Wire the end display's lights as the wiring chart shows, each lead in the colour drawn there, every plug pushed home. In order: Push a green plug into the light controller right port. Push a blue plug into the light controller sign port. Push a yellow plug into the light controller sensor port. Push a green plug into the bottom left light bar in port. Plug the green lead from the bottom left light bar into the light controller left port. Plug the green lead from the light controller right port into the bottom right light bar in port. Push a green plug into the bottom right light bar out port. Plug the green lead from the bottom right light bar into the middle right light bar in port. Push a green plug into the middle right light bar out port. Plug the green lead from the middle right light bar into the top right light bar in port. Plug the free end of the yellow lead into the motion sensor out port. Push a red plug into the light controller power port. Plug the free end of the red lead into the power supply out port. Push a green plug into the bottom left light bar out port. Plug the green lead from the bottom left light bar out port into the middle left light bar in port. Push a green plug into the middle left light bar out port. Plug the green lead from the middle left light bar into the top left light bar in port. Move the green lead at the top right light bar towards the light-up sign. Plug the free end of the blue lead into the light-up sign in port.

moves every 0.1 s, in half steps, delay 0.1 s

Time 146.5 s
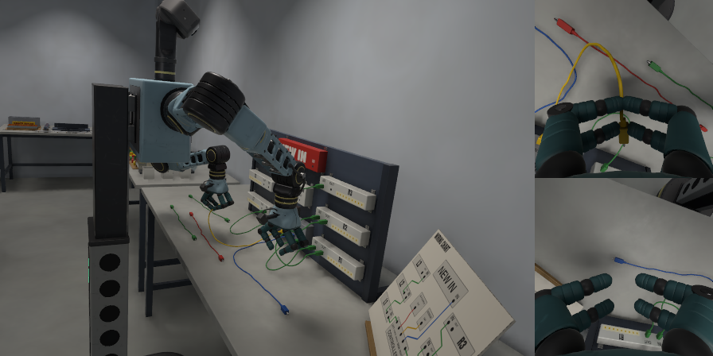C513 R519602483501600502432500573024t519480609i519520609m481520609r481480609e475507433 L466612591502600504417500556000t519504607i519494607m481489608r481511608e410578634

L627454450500544500500e665446498
L632456460500542498500e662416510
L637460469498540498500e650400508
L640460477498538498500e630406488
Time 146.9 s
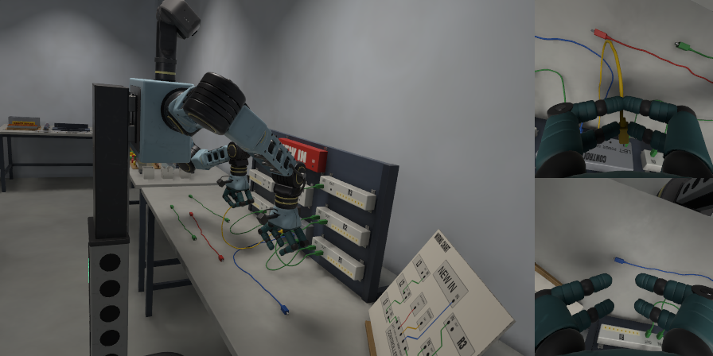C513 R519602483501600502432500573024t519480609i519520609m481520609r481480609e475507433 L487605582503600504435499576000t519504607i519494607m481489608r481511608e437567633

L643464484498536498500
L642468493498532498500
L625478501498524496500
L596486508498516496500
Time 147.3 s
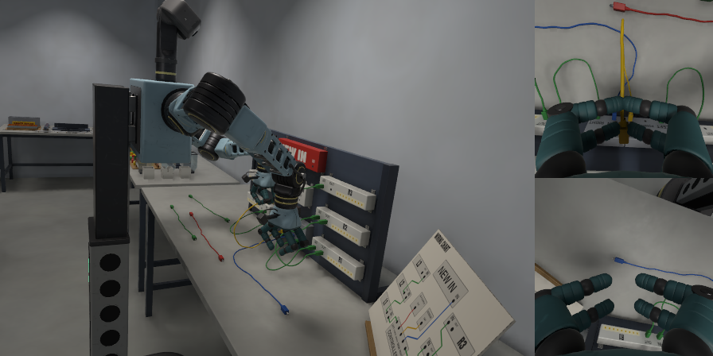C513 R519602483501600502432500573024t519480609i519520609m481520609r481480609e475507433 L511599579503600503452498588000t519504607i519494607m481489608r481511608e454554626

L562494513
hold
hold
hold
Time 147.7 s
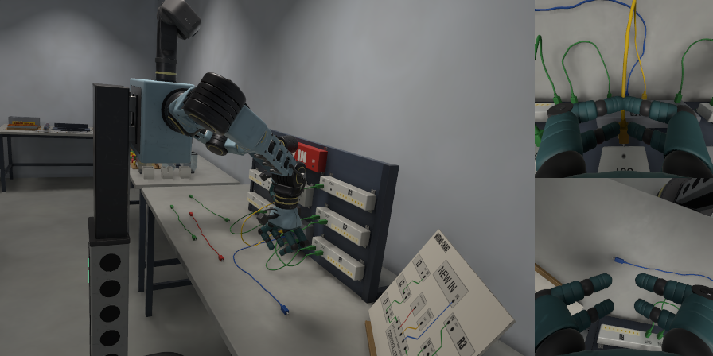C513 R519602483501600502432500573024t519480609i519520609m481520609r481480609e475507433 L522598580504600502456499590000t519504607i519494607m481489608r481511608e457551623

hold
hold
L507498505500502500500
L513496508498504500500
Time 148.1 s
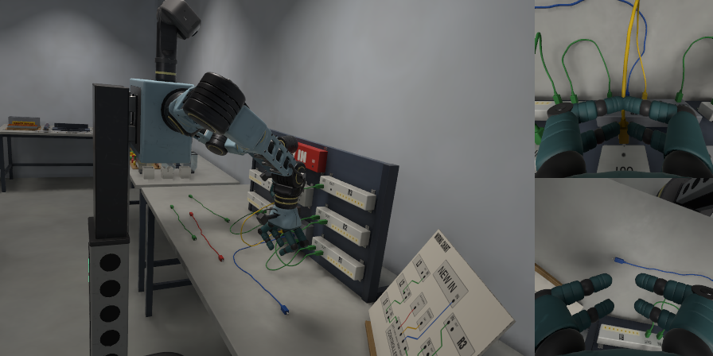C513 R519602483501600502432500573024t519480609i519520609m481520609r481480609e475507433 L523598580504600502456500590000t519504607i519494607m481489608r481511608e457551623

L516494512
L513496510
L513498508
L511498507
